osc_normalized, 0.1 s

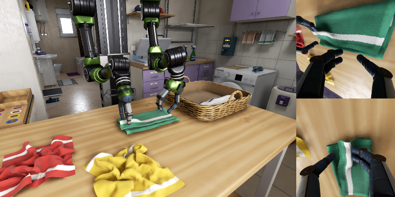R 540 -175 934, 0 0 -100, -99 10 0, 40, tips 0 -34 146, 12 23 147, -12 23 147. L 593 -9 965, -6 -47 -88, 13 87 -48, 34, tips 0 37 146, 12 -15 147, -12 -14 147. Base. Camera 1112 -398 1263, -80 47 -36, 51 86 0

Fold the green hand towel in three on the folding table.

[0.000, 0.000, 0.000, -0.003, 0.008, 0.003, 0.53, 0.000, 0.004, -0.006, 0.000, -0.016, -0.006, 0.000, -0.019, -0.006, 0.000, 0.000, 0.000, 0.000, 0.000, 0.000, 0.45, 0.000, 0.000, 0.000, 0.000, 0.000, 0.000, 0.000, 0.000, 0.000, 0.000, 0.000, 0.000]
